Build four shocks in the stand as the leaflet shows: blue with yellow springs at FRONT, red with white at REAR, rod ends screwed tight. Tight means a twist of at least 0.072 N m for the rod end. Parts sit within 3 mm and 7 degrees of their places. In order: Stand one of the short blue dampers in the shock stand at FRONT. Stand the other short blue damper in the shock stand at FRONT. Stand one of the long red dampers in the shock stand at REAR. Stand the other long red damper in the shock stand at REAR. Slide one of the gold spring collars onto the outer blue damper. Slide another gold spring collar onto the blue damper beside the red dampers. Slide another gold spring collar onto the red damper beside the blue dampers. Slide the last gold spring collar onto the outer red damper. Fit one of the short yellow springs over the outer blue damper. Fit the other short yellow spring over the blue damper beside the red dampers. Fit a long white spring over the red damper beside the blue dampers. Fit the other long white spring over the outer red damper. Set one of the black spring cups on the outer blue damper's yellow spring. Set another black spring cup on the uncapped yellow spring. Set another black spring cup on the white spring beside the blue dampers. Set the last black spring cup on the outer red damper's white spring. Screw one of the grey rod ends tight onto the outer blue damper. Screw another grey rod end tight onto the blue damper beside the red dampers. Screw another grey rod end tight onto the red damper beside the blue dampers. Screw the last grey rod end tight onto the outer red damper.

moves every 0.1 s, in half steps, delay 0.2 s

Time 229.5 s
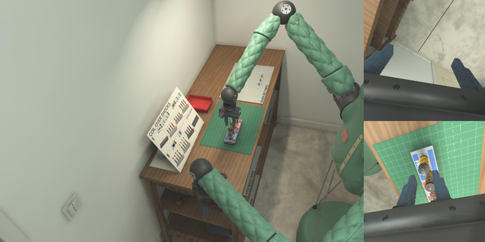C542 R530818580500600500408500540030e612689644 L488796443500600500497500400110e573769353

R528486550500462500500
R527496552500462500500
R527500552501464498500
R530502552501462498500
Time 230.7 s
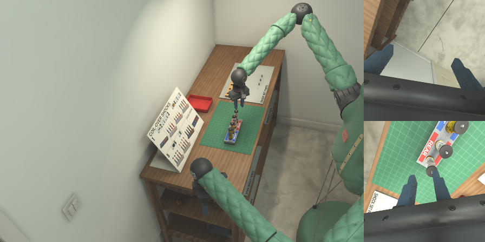C542 R547816614500600500409500458030e645711677 L489796443500600500497500400110e573769353

R528504550503464500500
R529506549501462498500
R529504549500464500500e535558527
R528504550502464501500e536562526
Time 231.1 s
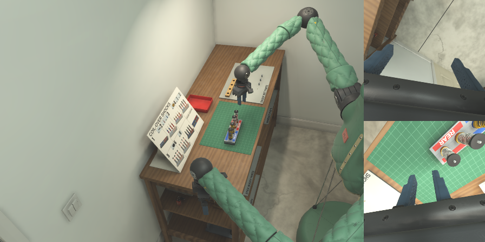C542 R553818625500600500425500434030e657722685 L489796443500600500497500400110e573769353

R530504552503464500500
R530504552501466498500
R528504547501466498500e532534512
R528504545503466500500e525476495
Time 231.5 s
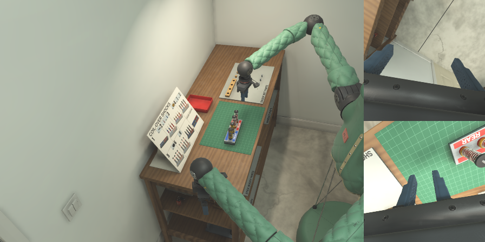C542 R559819636500600500446500416030e669738693 L489796443500600500497500400110e573769353

R531502547503464500500e524444487
R531500550500464500500e528458489
R530502552500464500500
R531506553501462498500
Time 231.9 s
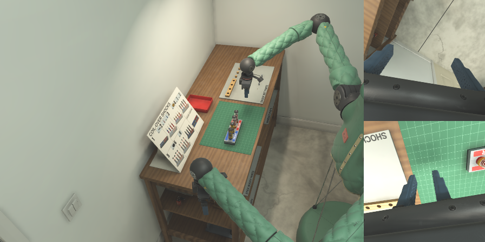C542 R564821647500600500471500404030e678738693 L488796443500600500497500400110e573769353

R530506552503462500500
R527506549502464501500
R528504547500464500500
R528504547500462500500
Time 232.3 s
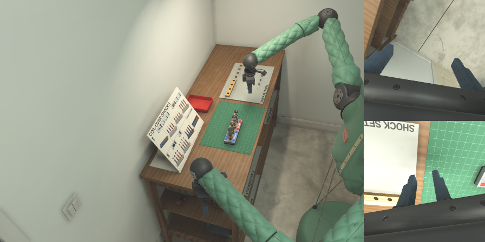C542 R570823659500600500499500400030e686730690 L488796443500600500497500400110e573769353

R528504547500462500500
R528504550501464498500
R528504550503464500500
R529504549502462501500
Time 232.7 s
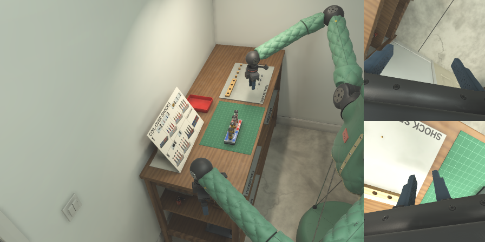C542 R576825670500600499528499404030e693726688 L489796443500600500497500400110e573769353

R530504552500462500500
R527504549500464500500
R527506549500462500500
R529504549502464501500
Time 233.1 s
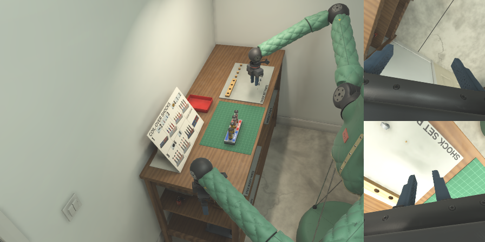C542 R582827682500600499554499416030e699723687 L489796443500600500497500400110e573769353

R531506550503464500500
R527508549501464498500
R527514549500462500500
R528522550500462500500
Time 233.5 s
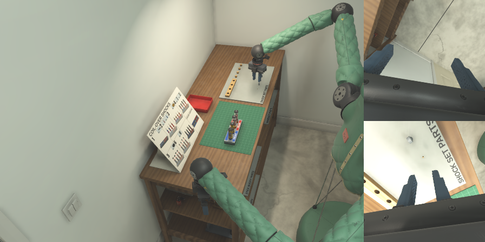C542 R588829693500600500575500434030e704722685 L489796443500600500497500400110e573769353

R529530549502464501500
R521534537502472501500
R513536522500482500500
R508526509501492498500
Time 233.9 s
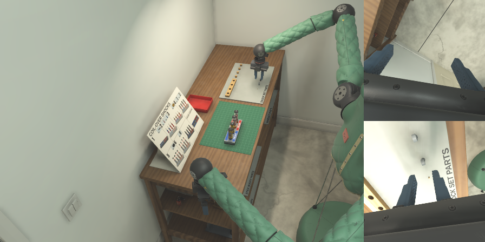C542 R593835704500600500590500457030e706724686 L488796443500600500497500400110e573769353

hold
hold
hold
hold
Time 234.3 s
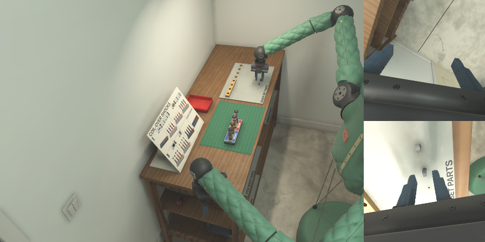C542 R594840706500600500593500463030e706726687 L488796443500600500497500400110e573769353

hold
R501514498
R500528497
R501528496
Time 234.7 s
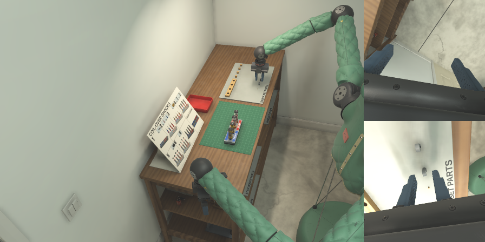C542 R594840706500600500593500463030e706726687 L489796443500600500497500400110e573769353

R503520497
R504508498
hold
R501496498
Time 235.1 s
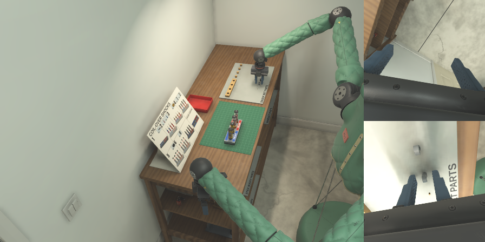C542 R594847706500600500593500462030e704729688 L488796443500600500497500400110e573769353

R501496498500502500470
hold
hold
hold
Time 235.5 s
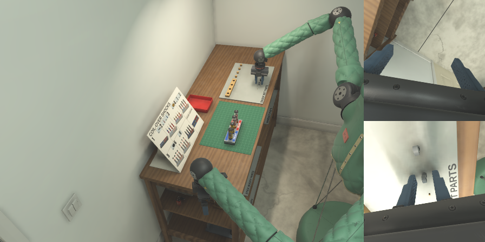C542 R594847706500600500592500462019e703729688 L488796443500600500497500400110e573769353

hold
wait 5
R501476496
R499458492
R491448477500504500500
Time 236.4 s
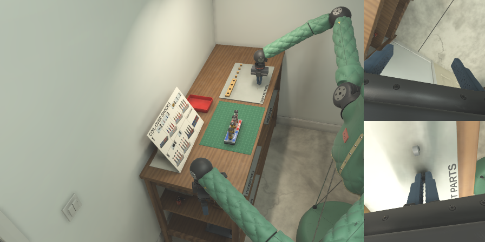C542 R594847706500600500592500462006e704729688 L488796443500600500497500400110e573769353

R481448458500508500500e490494499
R473454445500510500500
R470466437500512500500
R466474432499514502500
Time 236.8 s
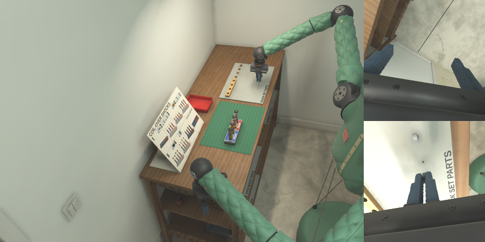C542 R592838703500600500592500460006e705725686 L489796443500600500497500400110e573769353

R464476425499516502500
R461476417500516500500
R458476411500518500500
R453476407499520502500
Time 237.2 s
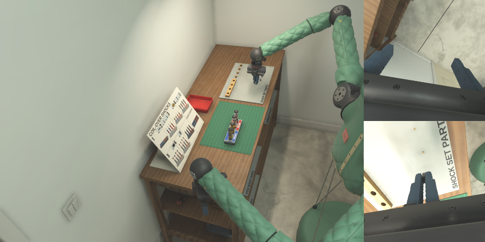C542 R584831686500600500586500449006e701727687 L488796443500600500497500400110e573769353

R453474404499520502500
R456474407500518500500
R456476410500518500500
R461480422500516500500
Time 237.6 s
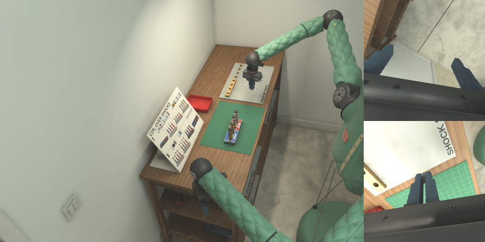C542 R575827669500600500579500439006e693735692 L488796443500600500497500400110e573769353

R469482434500512500500
R474482441499512502500
R478486449499510502500
R479486453500510500500
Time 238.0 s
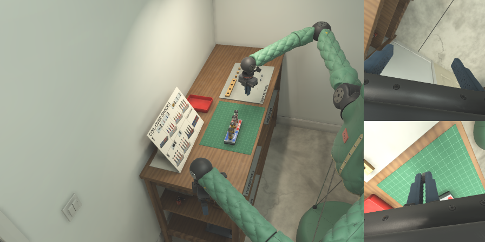C542 R564822649500600500570500428006e682755696 L488796443500600500497500400110e573769353

R481488455500510500500e424670488
R481488452500508500500e420638479
R474484441501510498500e404628471
R464480422501516498500
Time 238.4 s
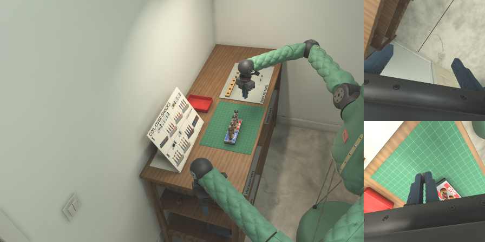C542 R559820639500600500564500423006e670785697 L488796443500600500497500400110e573769353

R458476414500518500500
R459476415500516500500e386562455
R463478423500514500500e402512466
R466478423500514500500e410494470
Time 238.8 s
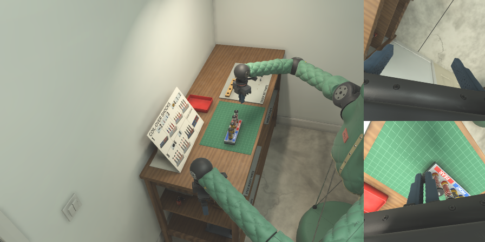C542 R551816623500600500555500416006e647809689 L488796443500600500497500400110e573769353

R469480429499514502500e420490471
R466486432499514502500e426484473
R467492435499514502500e430476474
R469500434499514502500e437474475
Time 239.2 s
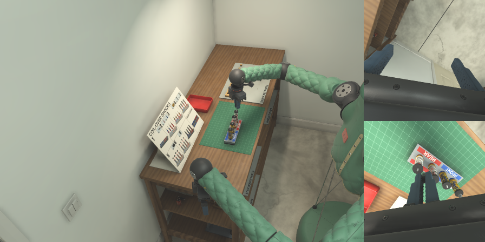C542 R543812607500600500545500411006e629808683 L488796443500600500497500400110e573769353

R473512440500512500500e446474477
R481524458500508500500e466478487
R493528478499504502500e489484498
R499518492
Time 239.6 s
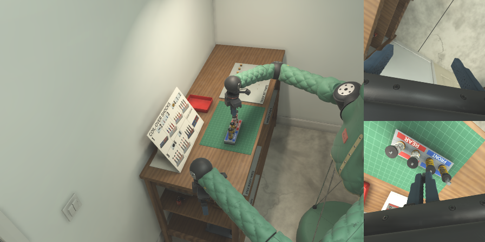C542 R536812594500600500537500407006e616801678 L488796443500600500497500400110e573769353

hold
hold
hold
R501510498e494502495
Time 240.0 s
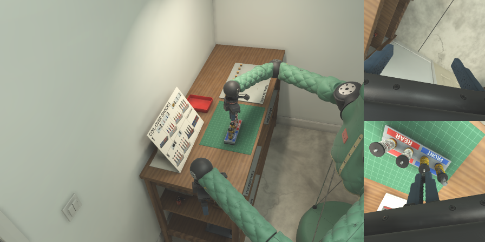C542 R534817590500600500534500406006e616799679 L489796443500600500497500400110e573769353

R503520500e498498499
R503518500e500490503
R501510498e496494499
R501506498e496498499
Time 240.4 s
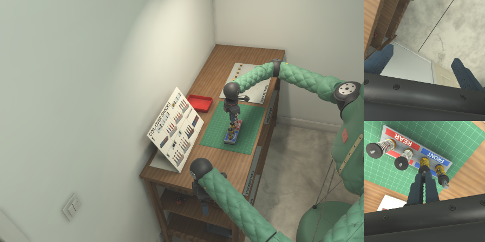C542 R534821590500600500534500406006e616798679 L488796443500600500497500400110e573769353

R503508500
R503504500
hold
hold
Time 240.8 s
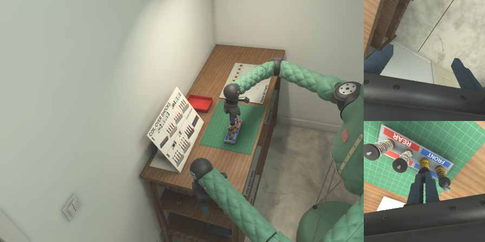C542 R534822590500600500534500406006e617796680 L488796443500600500497500400110e573769353

R501500498500546500500
R501500498500590500500
R503500500500604500500
R503500500500604500500
R503500500500608500500
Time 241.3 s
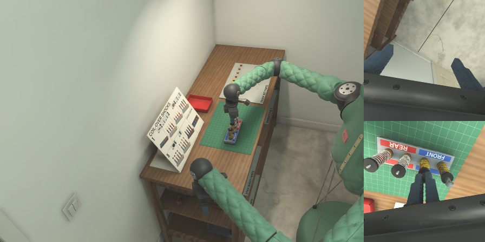C542 R534822590500600500501500400006e617797680 L488796443500600500497500400110e573769353

R501500498500606500500e491504495
R501500498500608500500
R503500500500604500500
R503500500500606500500
